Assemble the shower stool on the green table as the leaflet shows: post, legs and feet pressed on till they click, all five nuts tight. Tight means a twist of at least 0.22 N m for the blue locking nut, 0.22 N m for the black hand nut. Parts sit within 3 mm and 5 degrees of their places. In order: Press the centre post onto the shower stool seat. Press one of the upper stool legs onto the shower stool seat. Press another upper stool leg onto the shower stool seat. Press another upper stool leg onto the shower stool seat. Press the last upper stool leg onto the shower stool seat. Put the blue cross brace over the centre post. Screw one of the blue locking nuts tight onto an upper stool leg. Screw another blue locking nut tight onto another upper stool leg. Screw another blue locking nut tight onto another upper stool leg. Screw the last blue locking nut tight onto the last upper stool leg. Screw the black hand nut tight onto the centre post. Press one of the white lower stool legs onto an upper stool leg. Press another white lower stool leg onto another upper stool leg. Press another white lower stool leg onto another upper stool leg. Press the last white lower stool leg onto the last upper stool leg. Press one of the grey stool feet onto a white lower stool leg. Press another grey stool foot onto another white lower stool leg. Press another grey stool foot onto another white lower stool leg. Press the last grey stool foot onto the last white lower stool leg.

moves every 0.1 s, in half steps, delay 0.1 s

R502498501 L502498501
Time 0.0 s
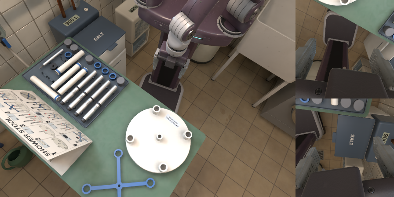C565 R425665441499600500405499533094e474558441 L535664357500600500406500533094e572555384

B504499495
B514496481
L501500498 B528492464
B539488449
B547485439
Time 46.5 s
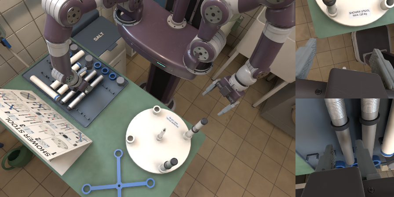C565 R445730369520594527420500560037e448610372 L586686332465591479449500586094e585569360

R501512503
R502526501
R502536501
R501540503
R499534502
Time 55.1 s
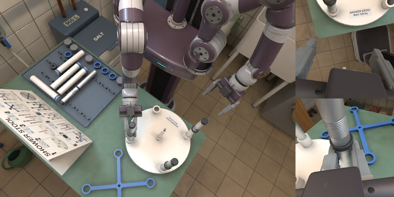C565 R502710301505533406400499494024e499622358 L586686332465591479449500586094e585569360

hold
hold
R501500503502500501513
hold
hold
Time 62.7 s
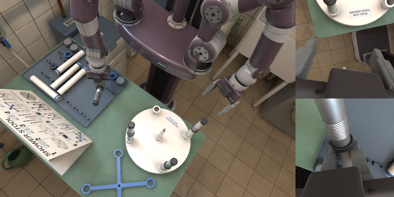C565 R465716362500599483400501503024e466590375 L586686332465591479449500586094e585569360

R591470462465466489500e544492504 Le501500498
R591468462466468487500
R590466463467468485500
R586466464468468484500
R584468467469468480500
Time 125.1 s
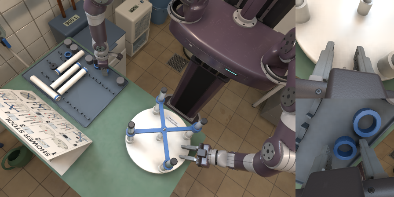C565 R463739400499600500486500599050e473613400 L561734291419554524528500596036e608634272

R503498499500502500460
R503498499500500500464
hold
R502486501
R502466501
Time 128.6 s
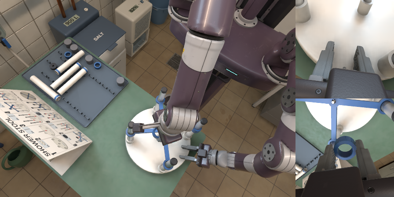C565 R525663293495599509534510406037e536555334 L562734291419554524528500596036e608634272

R550506426491416491500
R538518443492422492500
R529526460494434493500
R517526477495450496500
R507518490497470497500
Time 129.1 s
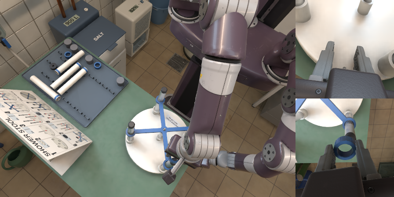C565 R538665273499600501590502456037e542565327 L562734290419554524528500596036e609634272

R503508497498486499500
R500502500498496499500
hold
R499498502
R501502503
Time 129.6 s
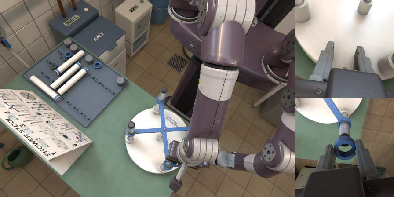C565 R539667272500600499595500469037e542567326 L562734291419554524528500596036e609634272

R499512502
R499520502500498500500
R499522502
R498528504
R499536502
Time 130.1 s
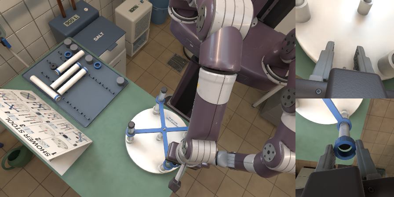C565 R539671272500600499595500470037e542569325 L562734291419554524528500596036e609634272

R499552502
R500566500
R498570499
R498564499
R498550499
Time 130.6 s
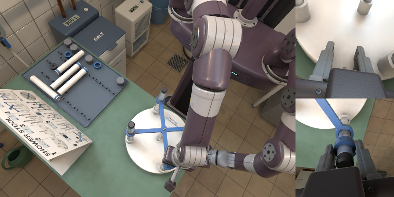C565 R539686272500600500595500470037e542580322 L562734291419554524528500596036e608634272

R498536499
R498522499
R500510500
R499504497498526499500
R499504497498570499500
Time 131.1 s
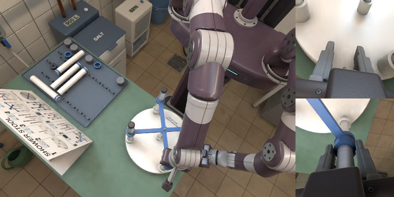C565 R539694272500600500595500470037e542587320 L562734291419554524528500596036e608634272

R498504499498600499500
R498504499500610500500
R498504499500614500500
R498504499500614500500
R498504499500614500500
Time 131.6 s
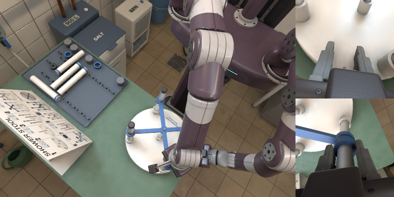C565 R539694272500600500542500409037e542587320 L562734291419554524528500596036e608634272

R498504499499614502500
R497504501499614502500
R497504501500612500500
R497504501500612500500
R497504501500614500500
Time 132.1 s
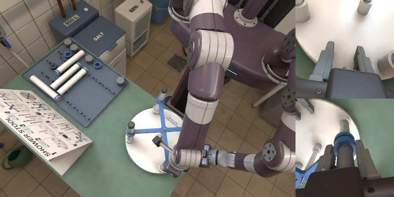C565 R539694271500600499444499417037e542588320 L562734291419554524529500596036e608634272

R499504502500616500500
R499504502500614500500
R499504502500614500500
R499504502500614500500
R499504502500612500500
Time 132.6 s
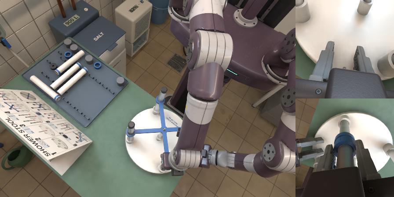C565 R539694271500600500400500507037e542588321 L562734291419554524529500596036e608634272

R499504502500614500500
R501504503500614500500
R501504503500614500500
R501504503500614500500
R502504501500614500500
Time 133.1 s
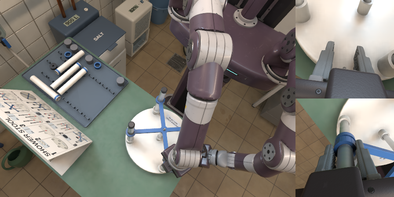C565 R539694271500600499454500589037e542588321 L561734291419554524529500596036e608634272

R502504501500614500500
R502504501500614500500
R502504501500612500500
R502504501500612500500
R500504500500614500500
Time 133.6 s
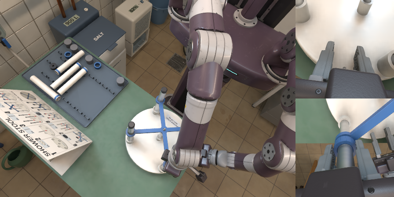C565 R539694272500600499553501585037e542588321 L561734291419554524529500596036e608634272

R501504498500614500500
R501504498500590500500
R501504498500546500500
hold
hold
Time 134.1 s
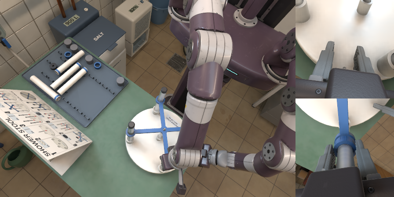C565 R539694272500600500598500519037e542588321 L562734291419554524528500596036e608634272

R501504498500500500511
hold
R499500502500492500500
R498498504498454499500
R498498504498414499500
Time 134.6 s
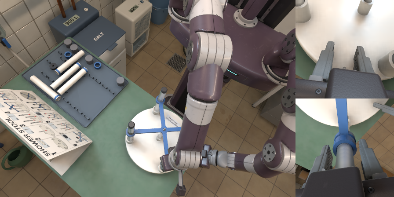C565 R539695271500600500598500521048e542589321 L562734290419554524528500596036e609634272

R500498504500392500500
R499498502500388500500
R500500500500388500500
R499500502500388500500
R498500504500388500500
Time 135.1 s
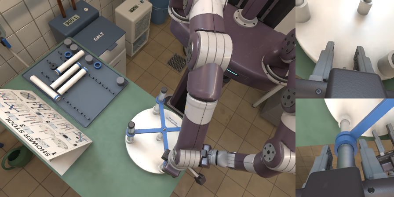C565 R539695271500600499543501590048e542588321 L562734291419554524528500596036e609634272

R498500504500386500500
R499500502500388500500
R501500503500388500500
R501500503502388501500
R499500502502388501500
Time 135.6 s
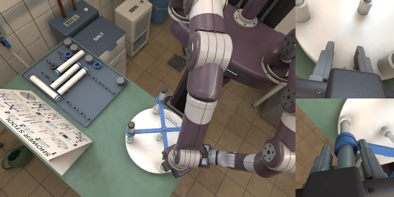C565 R539695271500600499444501583048e542588321 L562734291419554524528500596036e608634272

R499500502500388500500
R499500502500388500500
R498500504500388500500
R499500502500388500500
R499500502500388500500
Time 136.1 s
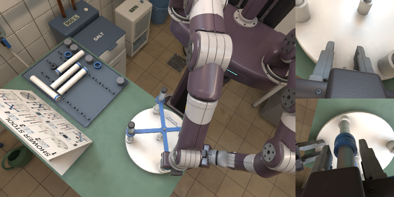C565 R539695271500600499400500494048e542589321 L562734291419554524528500596036e608634272

R499500502500388500500
R499500502500388500500
R499500502500388500500
R499500502500386500500
R499500502500388500500
